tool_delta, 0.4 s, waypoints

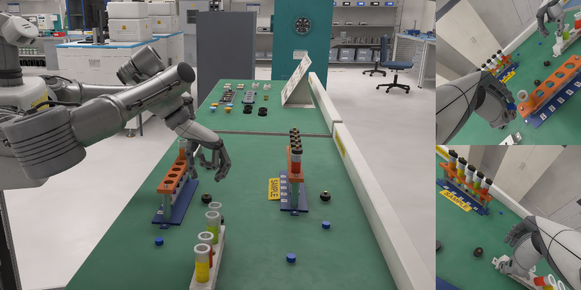R -29 400 927, 0 100 0, 99 0 -13, 42, tips 14 21 134, 26 79 136, 6 80 135, -11 44 71. L -126 370 1240, -1 100 0, -96 -1 29, 13, tips 16 -34 134, 25 -64 135, 6 -62 134, -11 -46 60. Base. Camera 567, 0 33 94, 100 0 0

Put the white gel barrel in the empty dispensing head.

R432531524500500500500t500500500i500500500m500500500r500500500 L533474498501500483487t502481493i498510496m500508496r500500500 B500500500
